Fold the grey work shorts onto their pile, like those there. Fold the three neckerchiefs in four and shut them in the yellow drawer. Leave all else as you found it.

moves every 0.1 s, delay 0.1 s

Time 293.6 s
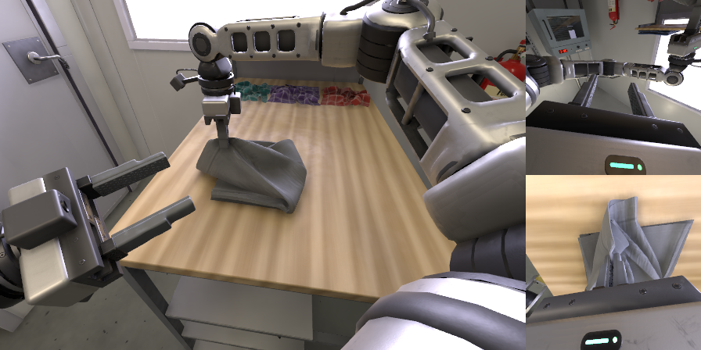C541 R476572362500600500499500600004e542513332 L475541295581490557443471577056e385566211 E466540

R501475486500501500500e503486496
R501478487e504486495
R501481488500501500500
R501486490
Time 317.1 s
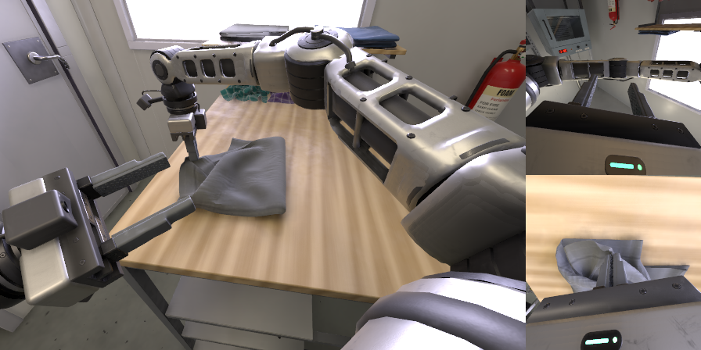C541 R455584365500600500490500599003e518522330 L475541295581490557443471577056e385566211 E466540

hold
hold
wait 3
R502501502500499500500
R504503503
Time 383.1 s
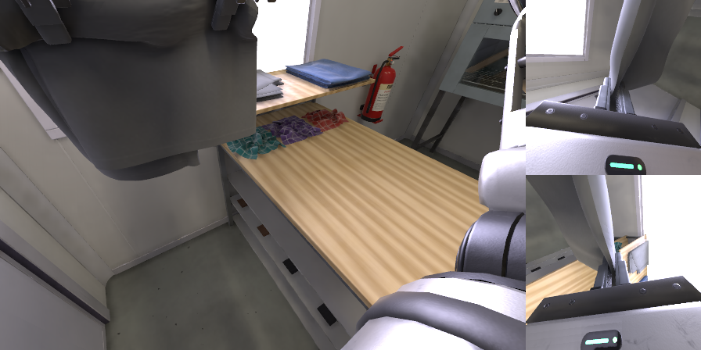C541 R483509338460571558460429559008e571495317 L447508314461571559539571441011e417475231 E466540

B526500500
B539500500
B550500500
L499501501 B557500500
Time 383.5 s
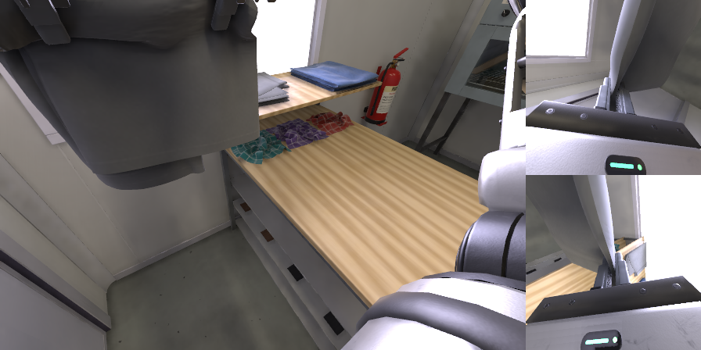C541 R483508338460571558460429559008e573495316 L447508314461570559539571442011e418475229 E466540

B562500500
B565500500
B566500499
B563500499
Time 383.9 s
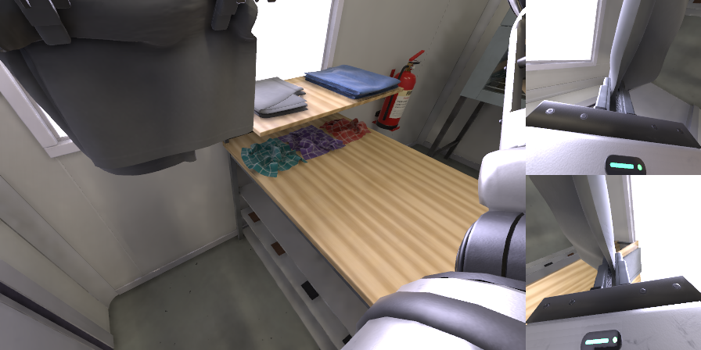C541 R483509338460571558460429559008e573495315 L447508314461571559539571441011e419475228 E466540

B557500500
B549500500
B540500500
B530500500
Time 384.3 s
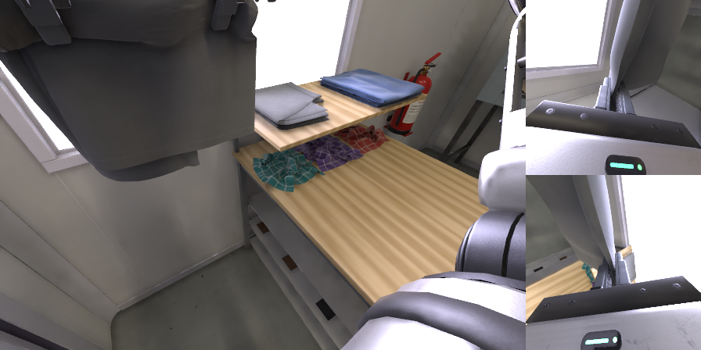C541 R483509338460571558460430559008e573495316 L447509314461571559539571441011e418475229 E466540

B517500500
hold
hold
hold
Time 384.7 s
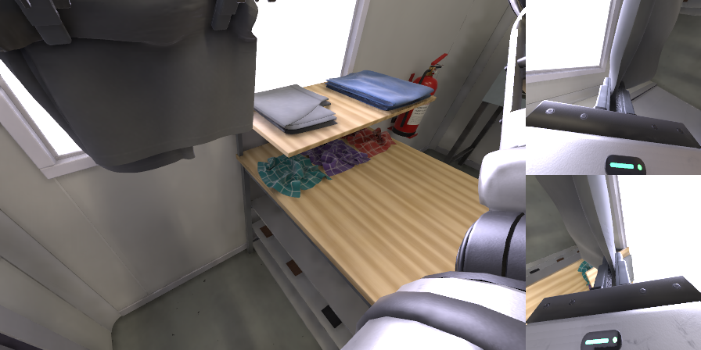C541 R483509338460571558460430559008e571495318 L447508314461571559539571441011e417475231 E466540

hold
hold
hold
hold
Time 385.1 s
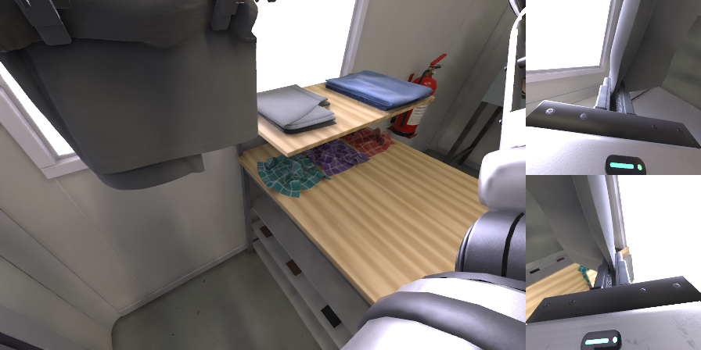C541 R483509338460571558460429559008e572495318 L447508314461571559539571441011e417475231 E466540

hold
hold
hold
hold
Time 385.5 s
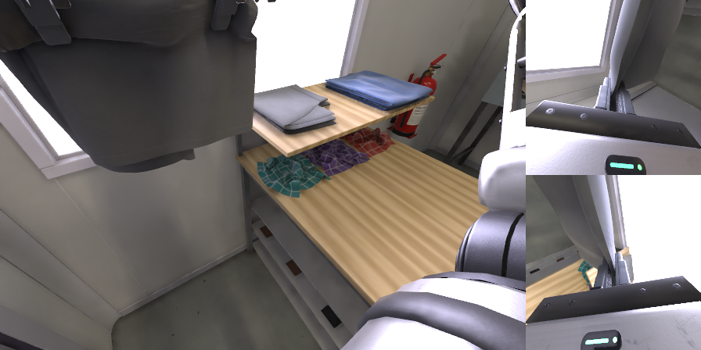C541 R483509338460571558460429559008e571495318 L447508314461571559539571441011e417475231 E466540

hold
hold
hold
hold
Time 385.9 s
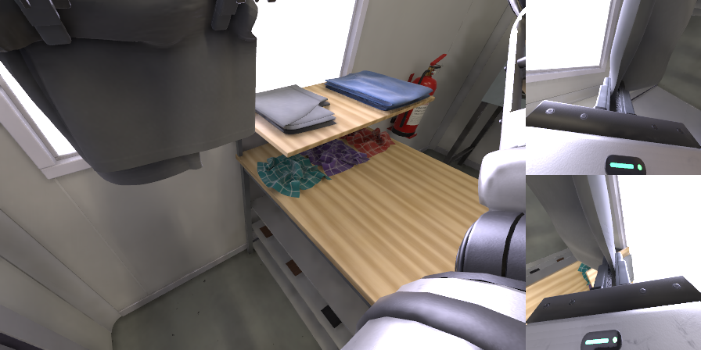C541 R483509338460571558460429559008e571495318 L447508314461571559539571441011e417475231 E466540

hold
hold
hold
hold
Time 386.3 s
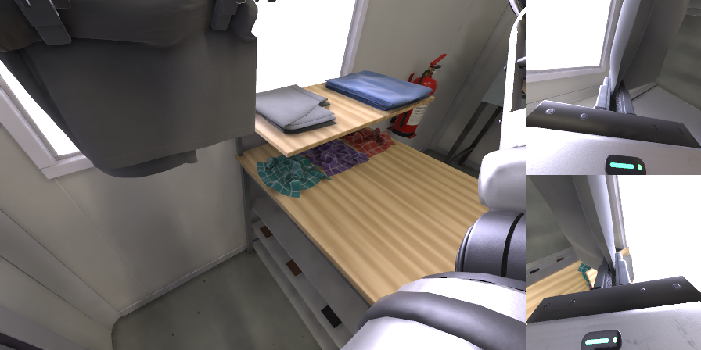C541 R483509338460571558460429559008e571495318 L447508314461571559539571441011e417475231 E466540

hold
hold
hold
hold
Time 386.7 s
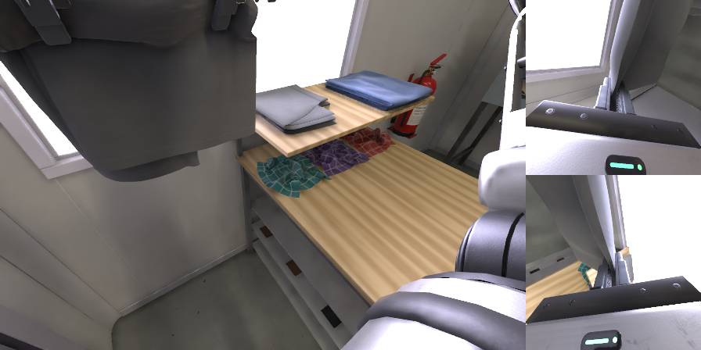C541 R483509338460571558460429559008e571495318 L447508314461571559539571441011e417475231 E466540

hold
hold
hold
hold
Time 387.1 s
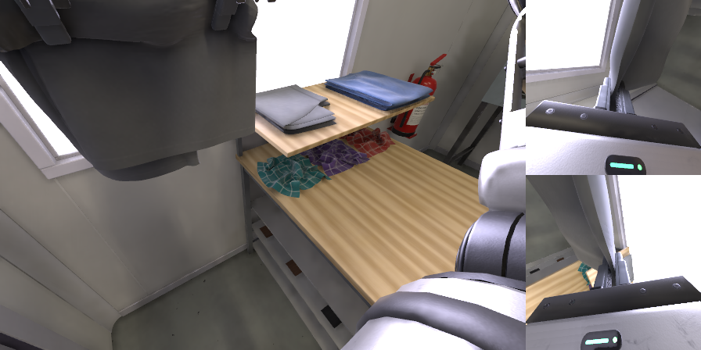C541 R483509338460571558460429559008e571495318 L447508314461571559539571441011e417475231 E466540

hold
hold
hold
hold
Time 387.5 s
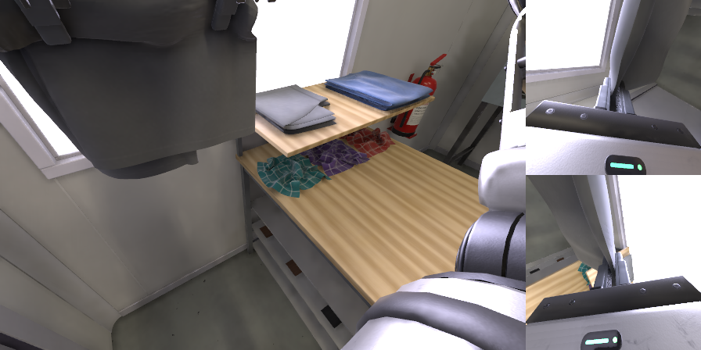C541 R483509338460571558460429559008e571495318 L447508314461571559539571441011e417475231 E466540

hold
hold
hold
hold
